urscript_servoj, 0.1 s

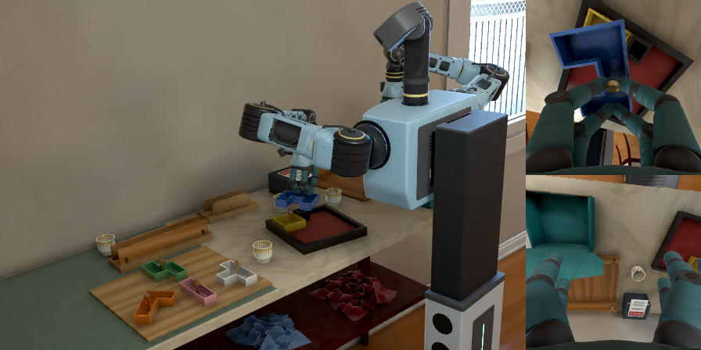R joints 115 85 -90 128 -72 109 136, 338 -320 299, 0 0 -100, 0 100 0, 112, tips 19 -66 131, 19 66 131, -19 66 131, -19 -66 131. L joints 99 11 -107 88 -79 77 -5, 447 -7 136, -3 3 -100, 20 -98 -3, 8, tips 19 12 130, 19 -13 130, -19 -5 131, -19 5 130. Torso joints 795. Base. Camera -835 1349 872, 69 -64 -34, -69 -72 -6
servoj([2.0140, 1.4803, -1.5642, 2.2382, -1.2519, 1.8937, 2.3813]) # right
rq_move(0) # right
set_thumb([0.019, -0.066, 0.131]) # right
set_index([0.019, 0.066, 0.131]) # right
set_middle([-0.019, 0.066, 0.131]) # right
set_ring([-0.019, -0.066, 0.131]) # right
servoj([1.7361, 0.1996, -1.8701, 1.5384, -1.3778, 1.3480, -0.0849]) # left
rq_move(236) # left
set_thumb([0.019, 0.012, 0.130]) # left
set_index([0.019, -0.013, 0.130]) # left
set_middle([-0.019, -0.005, 0.131]) # left
set_ring([-0.019, 0.005, 0.130]) # left
set_torso([0.795])
set_base([0.000, 0.000, 0.0000])

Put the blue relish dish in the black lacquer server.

servoj([2.0142, 1.4801, -1.5640, 2.2389, -1.2507, 1.8928, 2.3823]) # right
servoj([1.6912, 0.0068, -1.8300, 1.4143, -1.3969, 1.3714, -0.4386]) # left
rq_move(255) # left
set_thumb([0.019, -0.005, 0.121]) # left
set_index([0.019, 0.015, 0.114]) # left
set_middle([-0.019, 0.024, 0.111]) # left
set_ring([-0.019, -0.023, 0.111]) # left
set_base([0.000, 0.000, -0.0002])
